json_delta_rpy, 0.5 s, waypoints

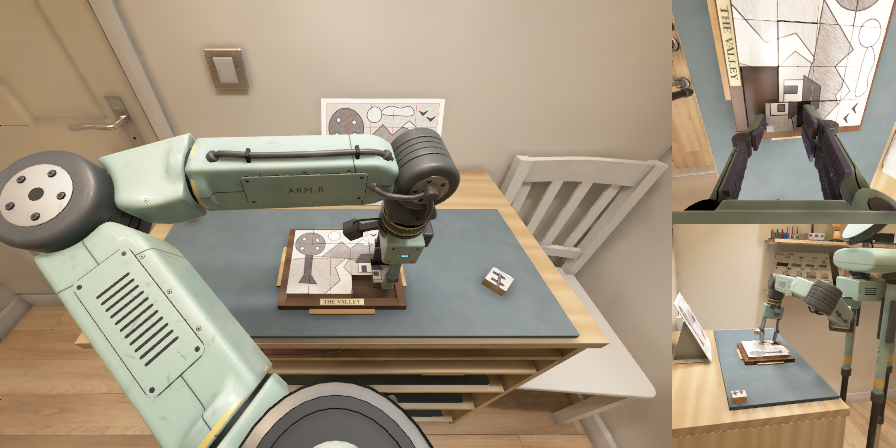R 532 -96 57, 15 0 -99, 99 0 15, 46. Base. Head 0 45. Camera 237 0 467, 71 0 -70, 0 -100 0

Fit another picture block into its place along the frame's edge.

{"arm": {"position": {"x": 16.6, "y": 0.3, "z": -0.4}, "rotation": {"roll": -0.1, "pitch": 0.2, "yaw": 0.0}}, "base": {"forward": 0.1, "left": 0.0, "turn_left": 0.0}, "head": {"pan": -0.1, "tilt": 0.1}}
